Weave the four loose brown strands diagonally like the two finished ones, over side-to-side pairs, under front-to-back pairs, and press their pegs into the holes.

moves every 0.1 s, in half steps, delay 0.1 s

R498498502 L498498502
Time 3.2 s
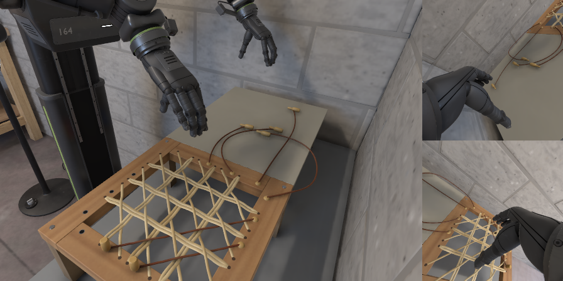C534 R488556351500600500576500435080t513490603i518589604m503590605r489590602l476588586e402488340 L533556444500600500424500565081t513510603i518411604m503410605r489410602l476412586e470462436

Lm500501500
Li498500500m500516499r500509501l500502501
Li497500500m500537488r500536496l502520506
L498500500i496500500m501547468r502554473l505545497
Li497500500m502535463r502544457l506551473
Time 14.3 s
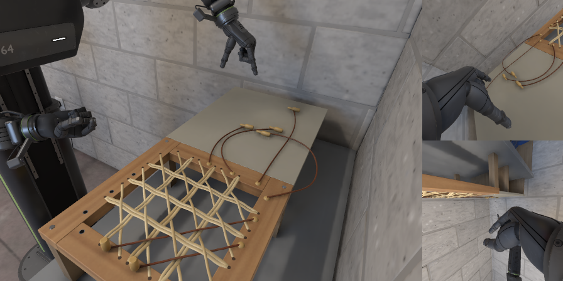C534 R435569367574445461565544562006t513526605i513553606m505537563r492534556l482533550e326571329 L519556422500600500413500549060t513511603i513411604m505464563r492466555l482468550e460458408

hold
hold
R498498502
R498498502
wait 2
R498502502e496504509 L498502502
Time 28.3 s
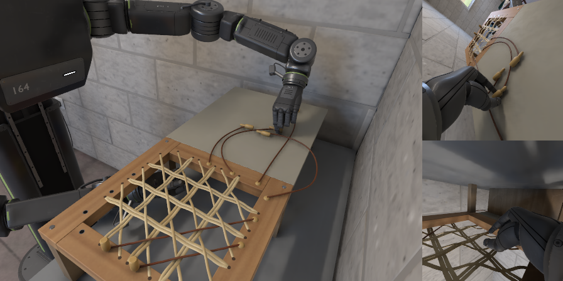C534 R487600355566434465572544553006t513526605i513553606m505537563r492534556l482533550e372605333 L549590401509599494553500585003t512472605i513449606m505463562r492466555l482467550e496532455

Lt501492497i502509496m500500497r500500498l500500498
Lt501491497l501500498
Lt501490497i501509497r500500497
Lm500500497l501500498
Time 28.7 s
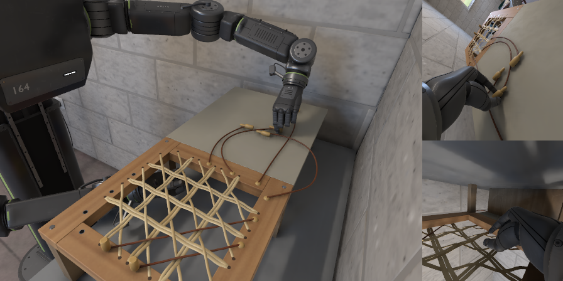C534 R487600355566434465572544553006t513526605i513553606m505537563r492534556l482533550e372605333 L549590401509599494553500585002t513472604i514451605m505463560r492466554l482467549e496532455

Lr500500498
Lm500500497r500500498l500500498
hold
Lm500500497r500500498l500500498
L496498499
L496490499m500500498r500500498l500499498
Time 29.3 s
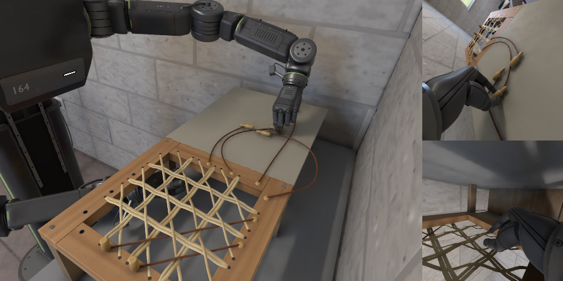C534 R487600355566434465572544553006t513526605i513553606m505537563r492534556l482533550e372605333 L549590401509599494553500585002t513472604i513451605m505463556r492466551l482467546e496532455

L494476499502498498500
L488450492499496496500m500499498r500499498
L479428486499494494500e494454532
L470418479499492492500e491446538
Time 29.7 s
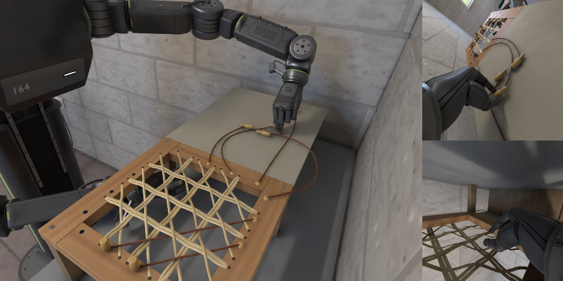C534 R487600355566434465572544553006t513526605i513553606m505537563r492534556l482533550e372605333 L548587401510599495552499585002t513472604i513451605m505463554r492466549l482466544e495530457

L460422471498488490500
L443444454497482484500
L423470435494474479500r499499499l500499499
L408488421493470475500e480456544
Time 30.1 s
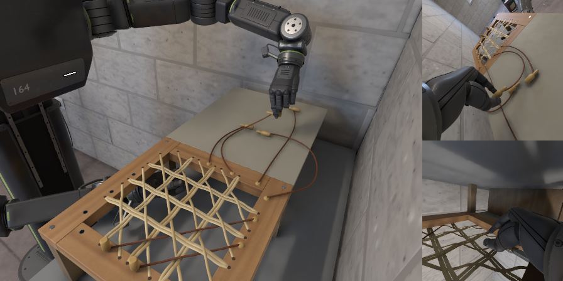C534 R487600355566434465572544553006t513526605i513553606m505537563r492534556l482533550e372605333 L543575396516599495546497589003t513472604i513451605m505462553r492466548l482466544e493521464

L399494417491468473500e482448526
L397498415491468473500e488444500
L397500415491470471500e492448481
L395500414491470473500e501466463
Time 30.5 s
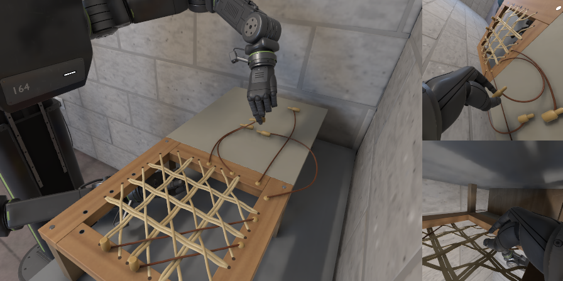C534 R487600355566434465572544553006t513526605i513553606m505537563r492534556l482533550e372605333 L529574383531595497529494596003t513472604i513451605m505462553r491465547l482465543e490513470

L395500414491470473500e509484450
L396498411491470471500e516500434
L403500414489468472500e521514413
L415512422489472474500e519520403
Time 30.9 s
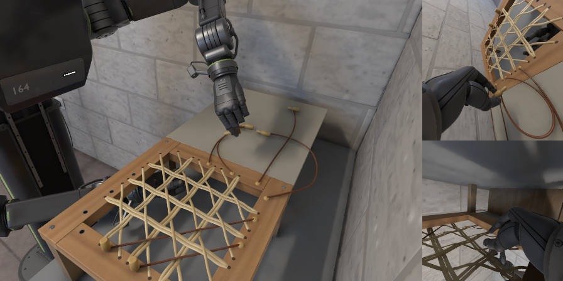C534 R487600355566434465572544553006t513526605i513553606m505537563r492534556l482533550e372605333 L513574370546589501511493599003t513472604i513451605m505462553r491465547l482465543e491509462

L429528434490476477500
L441544446490480481500
L449552454493484485500
L462550470
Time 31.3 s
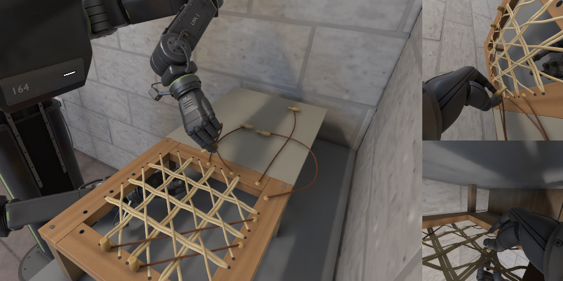C534 R487600355566434465572544553006t513526605i513553606m505537563r492534556l482533550e372605333 L501578358557582504496497600003t513472604i513451605m505462553r491465547l482465543e494513447

L473542485497494494500
L483534495
L486528501
L492520501
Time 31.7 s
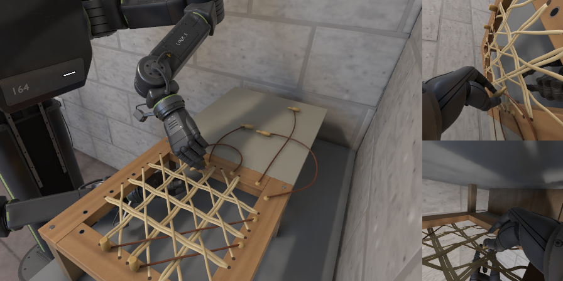C534 R487600355566434465572544553006t513526605i513553606m505537563r492534556l482533550e372605333 L496585354561579505491500600003t513472604i513451605m505462553r491465547l482465543e495519439

L494512501
L492506499
L488506500
L484508499
